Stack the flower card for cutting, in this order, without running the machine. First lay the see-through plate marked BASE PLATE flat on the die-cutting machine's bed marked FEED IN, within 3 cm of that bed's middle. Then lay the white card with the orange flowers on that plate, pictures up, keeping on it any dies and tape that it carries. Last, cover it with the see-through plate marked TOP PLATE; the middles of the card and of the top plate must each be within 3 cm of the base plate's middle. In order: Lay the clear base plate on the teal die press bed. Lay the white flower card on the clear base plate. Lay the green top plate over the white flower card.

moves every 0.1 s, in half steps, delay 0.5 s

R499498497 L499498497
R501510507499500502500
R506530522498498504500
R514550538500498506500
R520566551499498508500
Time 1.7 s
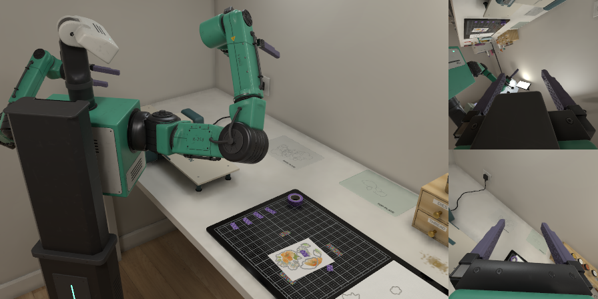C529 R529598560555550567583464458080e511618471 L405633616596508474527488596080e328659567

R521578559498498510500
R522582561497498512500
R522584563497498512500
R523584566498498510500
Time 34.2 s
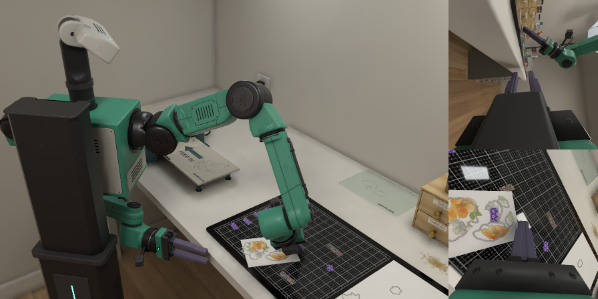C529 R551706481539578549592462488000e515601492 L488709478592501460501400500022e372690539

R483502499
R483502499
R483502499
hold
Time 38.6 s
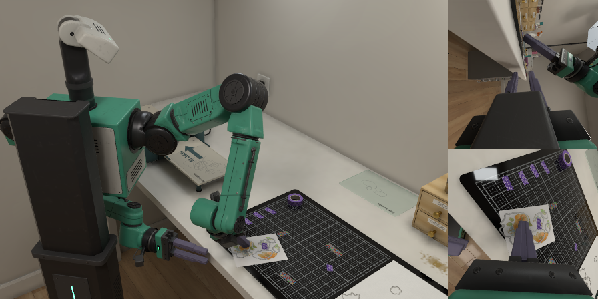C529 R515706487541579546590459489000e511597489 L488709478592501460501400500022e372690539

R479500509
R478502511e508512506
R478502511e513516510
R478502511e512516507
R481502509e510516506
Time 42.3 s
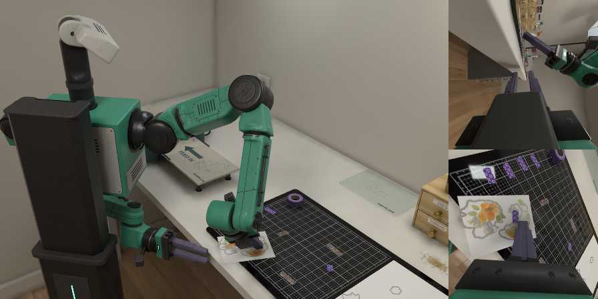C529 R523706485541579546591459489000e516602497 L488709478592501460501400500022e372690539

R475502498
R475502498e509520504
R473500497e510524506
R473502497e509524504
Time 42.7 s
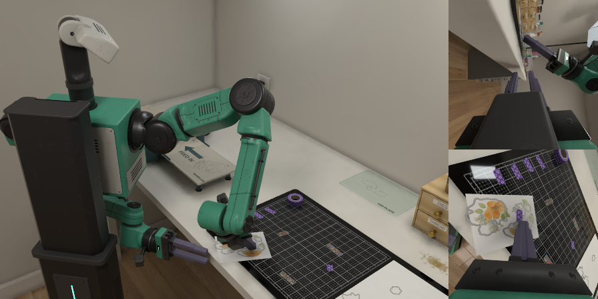C529 R518706485541579546590459489000e517603496 L488709478592501460501400500022e372690539

R475502498e508522501
R475500498e507522499
R481502499e506520500
R490502498
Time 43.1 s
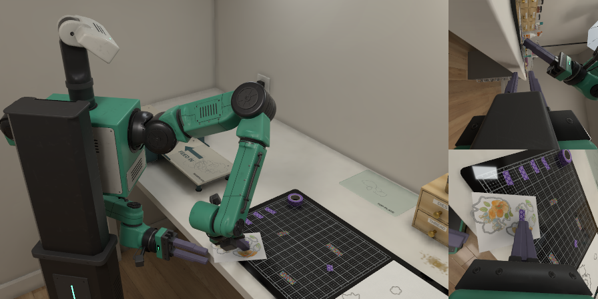C529 R513706484541579546591459489000e519607496 L489709478592501460501400500022e372690539

R494500500
hold
hold
hold
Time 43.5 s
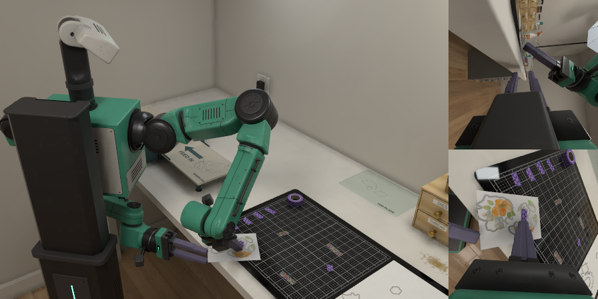C529 R509706484541579546591459489000e520612496 L488709478592501460501400500022e372690539

hold
hold
L509498493500492500500
L518498488500486500496
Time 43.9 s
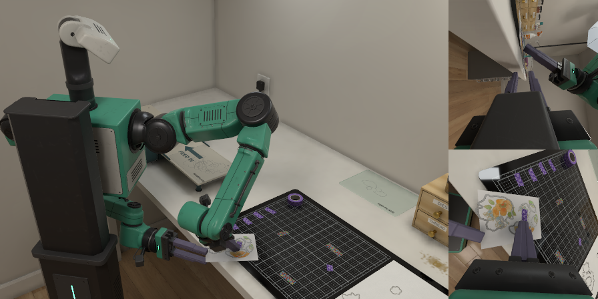C529 R508706484541579546591459489000e520612496 L488709478592501460501400500022e372690540

L513498490500488500500
L503500497
L499500502500500500496
L499500502500500500500
L499500502500500500496
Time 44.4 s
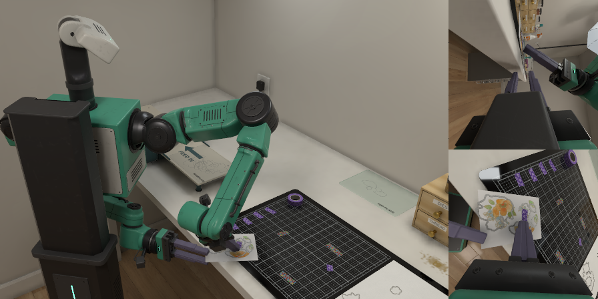C529 R508706484541579546591459489000e520612496 L491708476594500466501400500022e372691535

hold
L498498499500500500497
hold
L497498501500500500497
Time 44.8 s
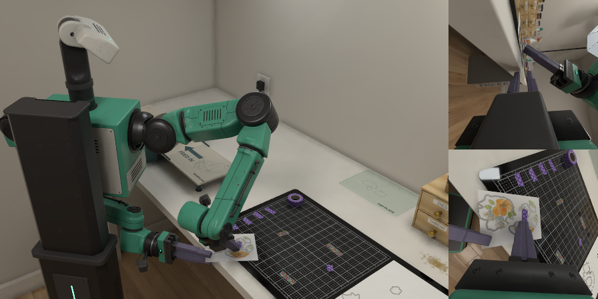C529 R508706484541579546591459489000e520612496 L491709476594501467501400500014e372691533

hold
hold
hold
hold
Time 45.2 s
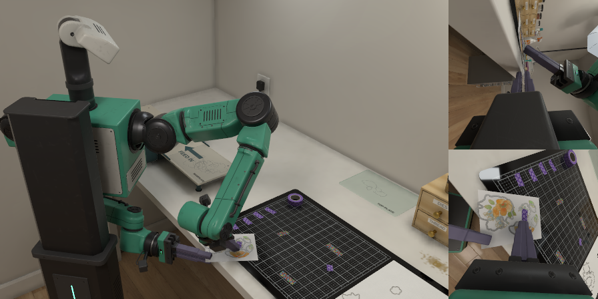C529 R508706484541579546591459489000e520612496 L491709476594501467501400500005e373691533

R500490500
R503478503501502498500e499488513
R523472514507504494500e501484520
R544470525514508493500
R566466534520510489500
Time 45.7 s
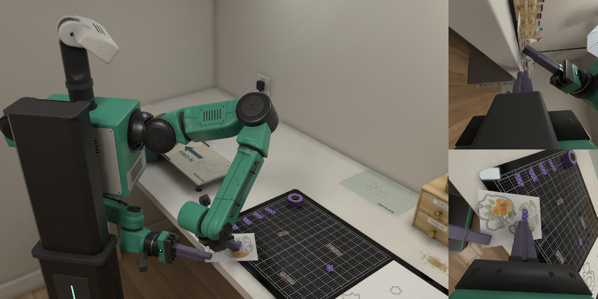C529 R508706483541579546591460489000e520612496 L491708476594500467501400500000e373691534

R576462540524514484500
R581458544527514483500 L499492502501500498500
R584456548528514484500 L498484504
R584456552529516486500 L496478509503498497500
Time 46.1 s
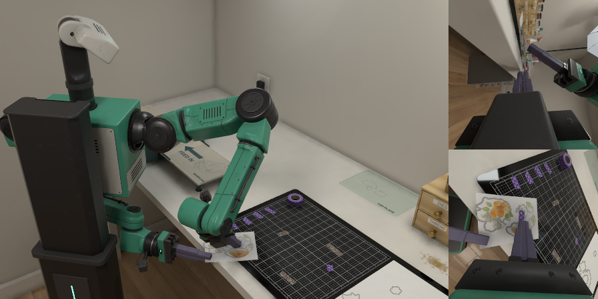C529 R513701486545576548589458484000e519608499 L491708476594501467501400500000e372691533

R582458553529516486500 L495472513503498497500
R578462556529516486500 L490468520504498495500
R577464560529518488510 L489464528504498495500
R575468565530518491507 L488464539504496495500
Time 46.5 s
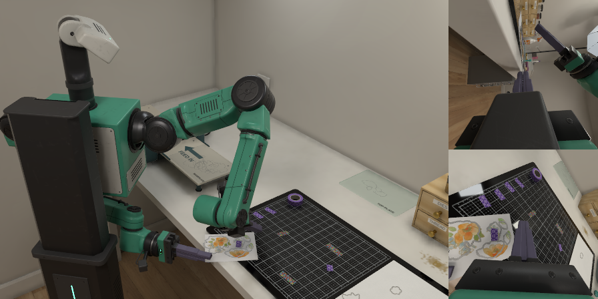C529 R529694494556562555583453469000e516600502 L491708477594500467500400500000e373691535

R571474570530518495513 L487464547504494495500
R566484577529520499500 L486468559502490496500
R561496583526520504509 L485474567501488498500e469492528
R555508588521520511500 L485478574500486500500
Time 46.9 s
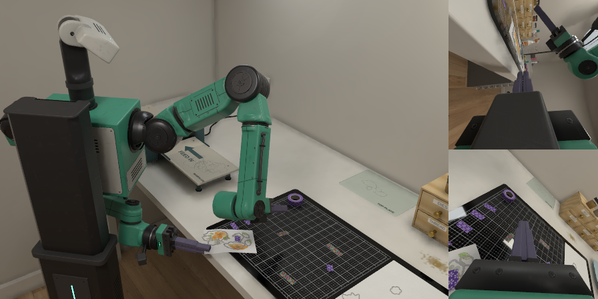C529 R547686506568544559573455449000e513594502 L490702480595499468498400497000e373689542

R553520587517518518508 L485480578500484500500
R553530580511516522500 L484482580501484498500
R555536572506514526507 L483484577501484498500
R555534562501510529500 L481488577499484497500
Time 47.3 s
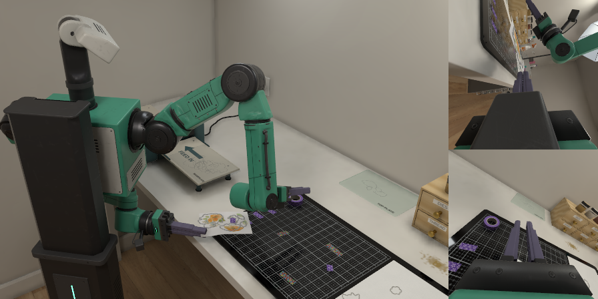C529 R564682524578529556563468429022e511593499 L487694493597498475496400494000e368686551

R556532549497506529503 L479494578499484497500
R556530536495504528500 L478498580501484498500
R554528527494502526500 L478498580500484500500
R552524521493502523500 L477498577500482500500
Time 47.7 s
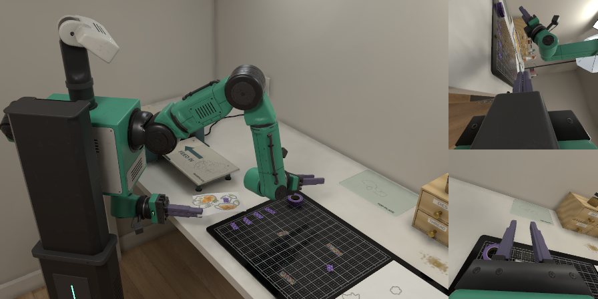C529 R577688542579536549557484419037e514597498 L483691511599498486497400494000e361683557

R549520518493502521500 L477498577501482498500
R545514512493500517500 L478498575501484498500
R541512506494500515500 L477500571500486500500
R537510504495502513500 L480500563500486500500
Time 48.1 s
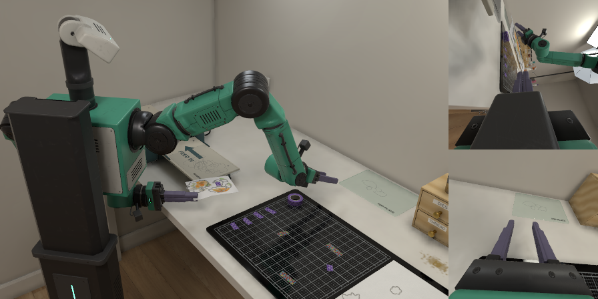C529 R588694551573550546556493418040e517602498 L480690526600498496497400494000e351681559

R534510507493502512500 L484500554501488498500
R534510507493500512500 L485502548498490499500
R537510509495500513500 L486506544498490499500
R536508508495500511500 L488506534498492499500
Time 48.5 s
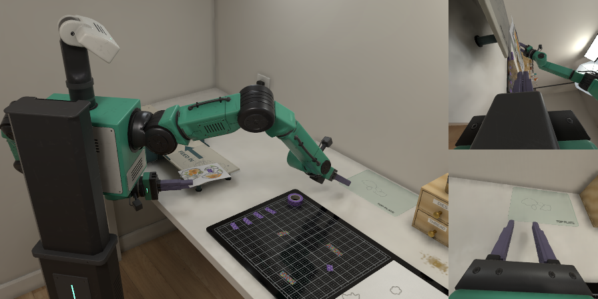C529 R599698554566562543557497418040e520614492 L475690543600498508498400493000e344678559

R532506507495500511500 L489506526498494499500
R523502503 L494504515500496500500
L496502505
L498498499500498500500
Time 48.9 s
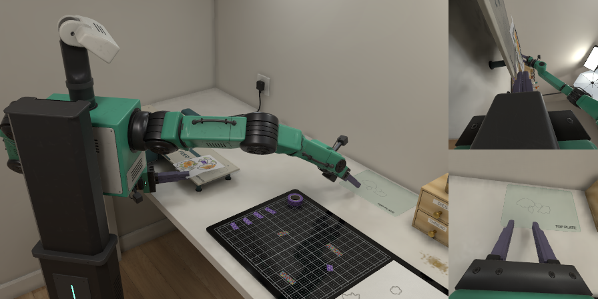C529 R607701556559570539557498418040e522627493 L472691555599498516499400494000e340677558

hold
hold
R498498499
hold
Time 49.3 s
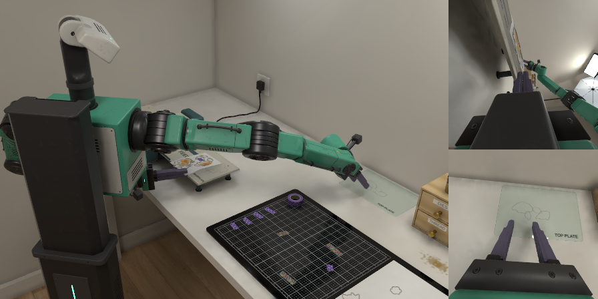C529 R613703558554575537557500418040e523632499 L470692560598498520499400495000e339677557

L496498498
L495498496
hold
hold
L498500499
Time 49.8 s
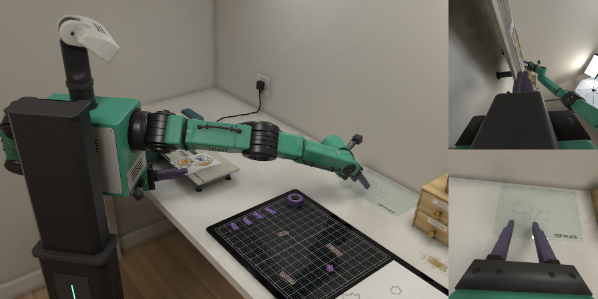C529 R613703558554575537557500418040e523632499 L470692560598498521499400495000e339677557

L498508499497500501500
L499516497494500500500
L499518497494500500500
L497516497495500502513
L496508498
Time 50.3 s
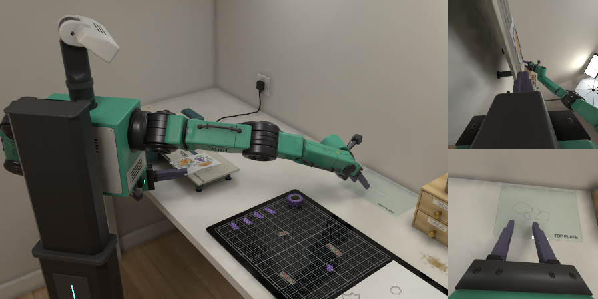C529 R613703558555575537557500418040e523632499 L470692559598498521499400495000e339677557

L498502499
L498500499
hold
hold
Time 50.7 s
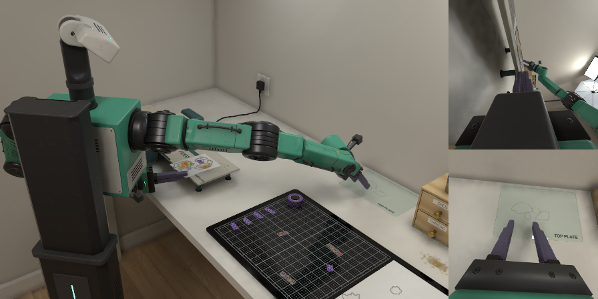C529 R613703558555575537557500418040e523632499 L470696559598500521500400499000e339679555

R496510498499500502500 L485498494e489504485
R497522497 L475498487500498500500e478504476
R496524498500498500500 L467498484501496498500e474500474
R496518498 L467498486501494498500e474500474
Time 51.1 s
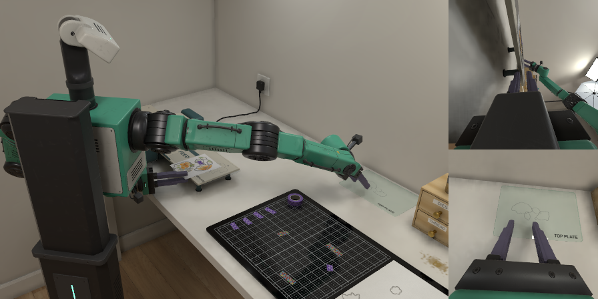C529 R613703558555575537557500418040e523632499 L470696559598500521500400500013e339679555

R497516497 L470496500500484500500
R496514498 L474490515500474500500
R487516499 L479488524500468500500
R478516502 L484488528500466500500
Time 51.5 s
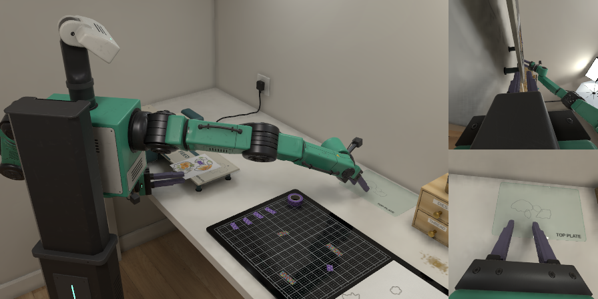C529 R613708558553576538557500418040e523634500 L465696557597500523500400500013e335679551

R468516504497502503500 L485488531500466500500
R463516506496502505500 L488490530500470500500
R460516507497500507500 L497494523501480498500
R461516510497500507500 L506498518500490500500
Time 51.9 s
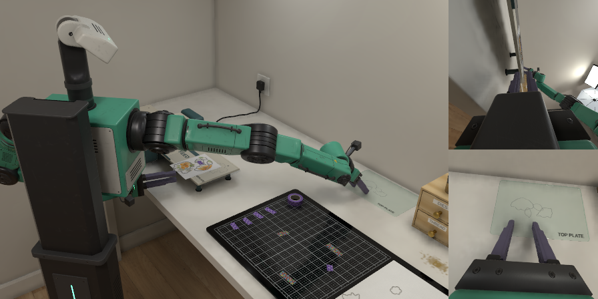C529 R613708557555574538557500418039e523634500 L460695560593500538500400500013e332680546

R461516512495502507500 L513498512500496500500
R458516513494502508500 L513500510
R456516512494502510500 L511500509
R454516518494502510500 L510500508
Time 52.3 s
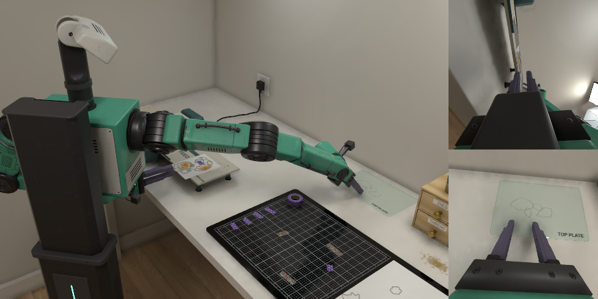C529 R607708558556575537555500417039e523631497 L457693566583500556500400500013e335683541

R450516522493504512500 L510500506
R445516527493506512500 L510500506
R442516537495508513500 L511500509
R440516545495510513500 L511500509
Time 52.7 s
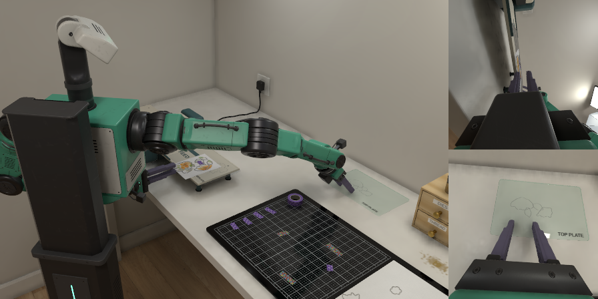C529 R600708560555577534553500415039e522628495 L460693568582500558500400500013e338684541

R443516554495512511500 L510500508
R445516560497514507500 L508500508
R450516564498514506500 L507500505
R453516567498514506500 L502500501500500500503
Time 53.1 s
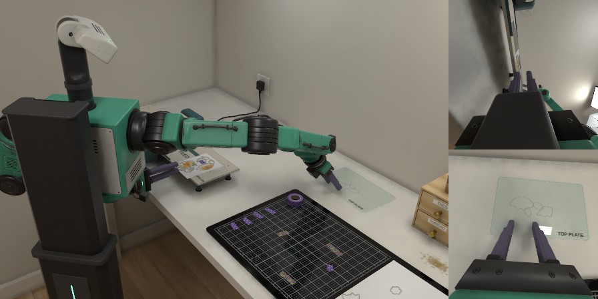C529 R590708565551581529549500413039e523627496 L462693569582500558500400500013e340685542

R455516568498514504500 L495500496500504500500
R455516568501514503500 L489500491497508501506
R455516566501516503500e492528562 L482500486500512500500
R457516567500516500500 L478498485500514500509
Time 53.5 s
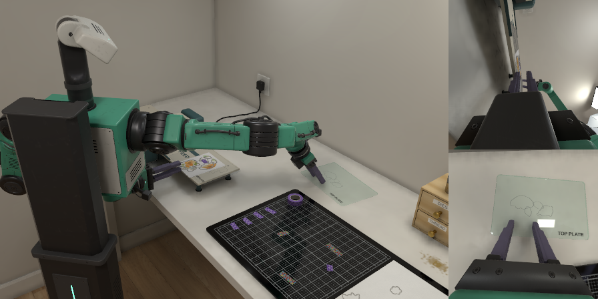C529 R578708578551583521538500408040e523632502 L463692570582500558500400499013e341685543

R457516569500516500500 L478498485500514500500
R455516566500518500500 L484500487500512500500
R454516563500520500500 L492500492500508500500
R455516562501520498500
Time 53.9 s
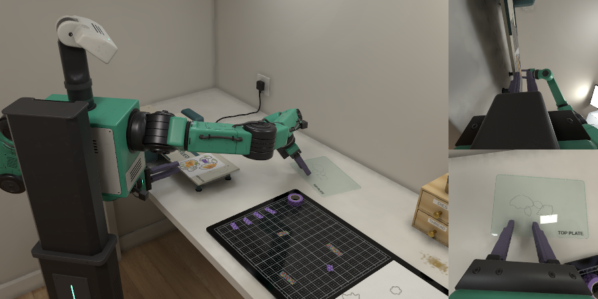C529 R569708592553584514527500404040e523638514 L460692567585500552500400500022e337683544

R457516556501518498500
R460516549500516500500
R468516536500514500500
R477514525502510501500
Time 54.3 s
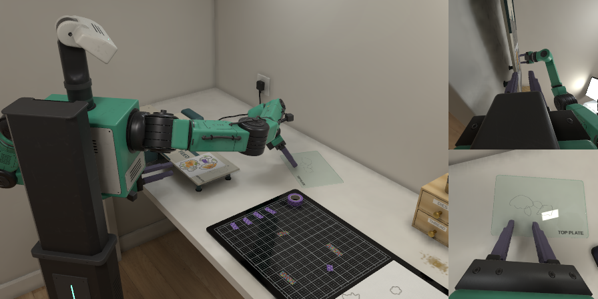C529 R560708605556582507512500401039e518643530 L457692565589500546500400500022e331680545

R488502514501504503500
R497488507501500503507
R507474503500492500500
R513464501501482498517 L498498495500500500500
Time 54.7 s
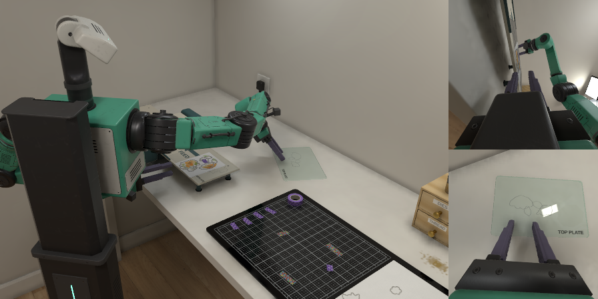C529 R552708614558581500500500400039e510645543 L457692565589500546500400500022e331680545

R514470502503474497500 L496498494
R519482506503468497512
R522492509502464496500
R524494510502462496510
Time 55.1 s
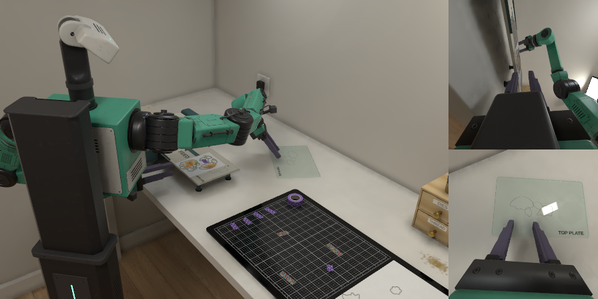C529 R552706616558582501502499400046e509644544 L458692566589500546500400500022e331680545

R522494509503462497500
R521494507503464497500
R518498508504464495500
R518502508504462495500
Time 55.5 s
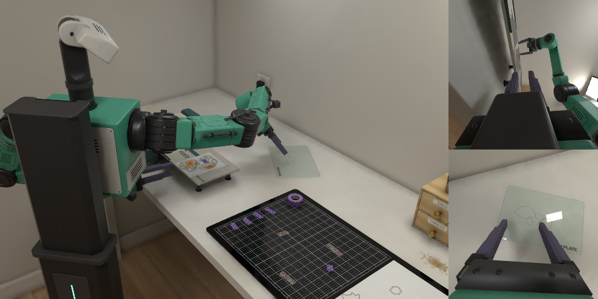C529 R557702618557580517528500404080e514642537 L457692565589500546500400500022e331680545

R520504508502462496500
R519506506502464496500
R517506507503466497500
R515504506503468497500
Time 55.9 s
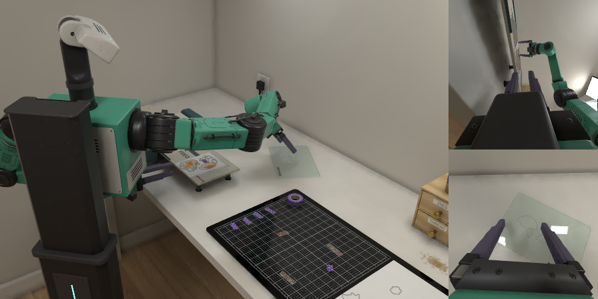C529 R561702619553578532551501414080e518642530 L457692565589500546500400500022e331680545

R512502503502474496500
R508502501502482496500
R504500502503490499500
hold
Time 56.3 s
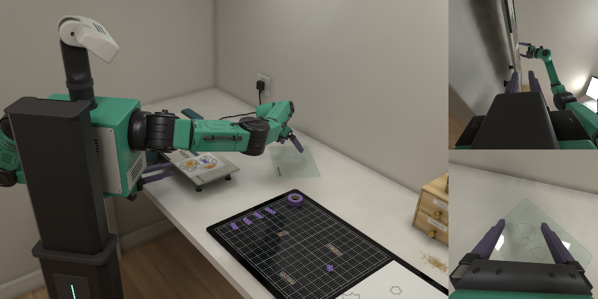C529 R566703622543576548574501433080e519643525 L457692565589500546500400500022e331680545

R499498497500500500500
R497498497
hold
L499498497500500500503
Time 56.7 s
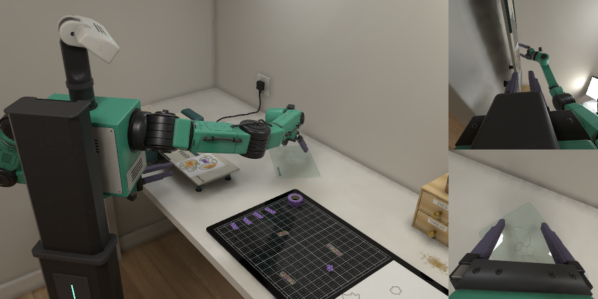C529 R568704622538575553581500442080e519644524 L457692565589500546500400500022e331679545

R495506502500496500500 L500498494500504500500
R492514503500492500500 L505496489500508500500
R495518502500494500500 L509496484501512503500
R496518500500496500500 L511496479503518503500
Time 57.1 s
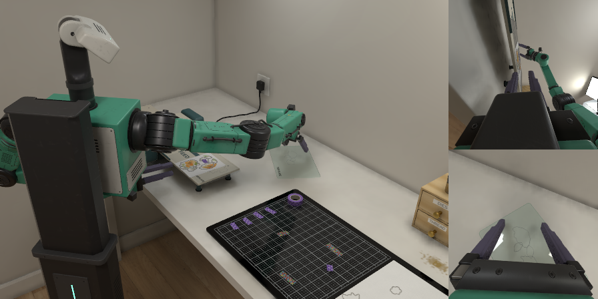C529 R568704622538575553581500442080e519644524 L457692565589500546500400500022e331680545

R496516498 L511496474501522503500
R495514496500500500500 L510496472501524503500
R493516495500504500500 L509496473501524503500
R492516492497506501500 L506496474501524503500
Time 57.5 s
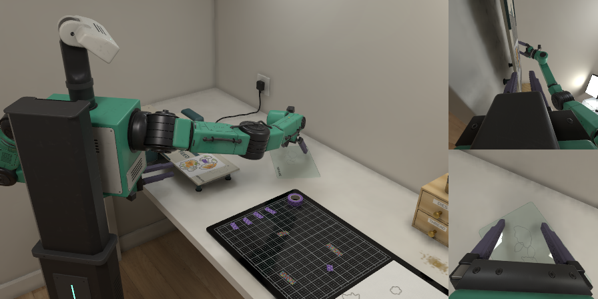C529 R568708623536576555583500445080e519645525 L459692563592501539502400500025e331679547

R491516490497508503500 L502496475501526503500
R490516487497508503500 L499498476502526501500
R490516487495508502500 L495498474502526501500
R491516485494510504500 L491498475502526501500
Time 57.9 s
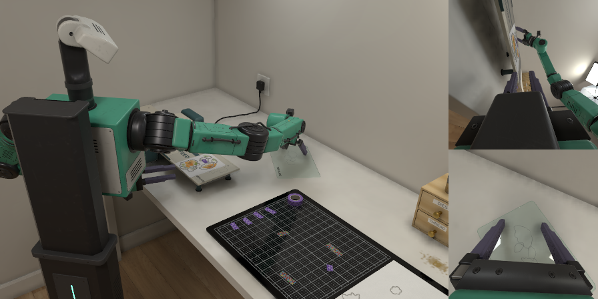C529 R567708623538574556583500444080e519646525 L461691557597503523503400498025e331675553

R489516485494510504500 L486498477500524500500
R489516485496510505500 L481500477499524502500
R489516485496510505500 L478500476501526503500
R489516485494512504500 L475500477502526501500
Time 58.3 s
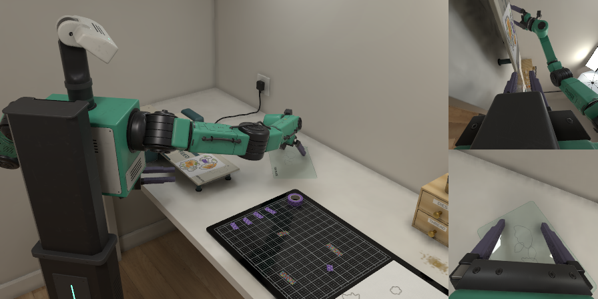C529 R566708622540574554580500440080e519645524 L461690552600503507503400496025e330670559

R490516483494514504500 L472500478500526500500
R490516483496514505500 L469502476499526502500
R488516482493514506500 L467504475497524503500
R489516480493514506500 L468506472497524503500
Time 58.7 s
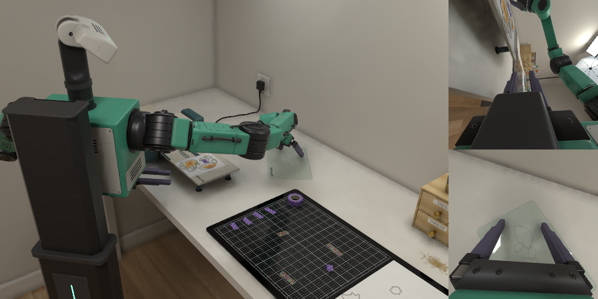C529 R564708620543575550575500434080e520644523 L456690547599504488504400495025e327665561

R488516478493516506500 L473514467497524503500
R487516475492518508500 L478522463496524505500
R484516472492522510500 L489530459495526502500
R481516468491524511500 L499538454496526500500e533524509
